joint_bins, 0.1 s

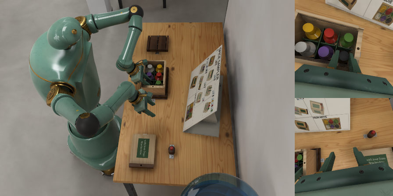R joints 135 43 -129 129 -132 68 68, 497 -185 1016, 54 4 -84, 8 -100 1, 58. L joints 108 18 -113 125 -157 98 85, 449 50 935, 55 1 -83, 1 -100 -1, 29. Torso joints 299. Base. Camera 633 -940 2264, -11 55 -83, 99 8 -8

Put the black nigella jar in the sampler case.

128 128 128 128 128 128 128 134 128 129 128 128 128 127 128 90 128 128 128 128
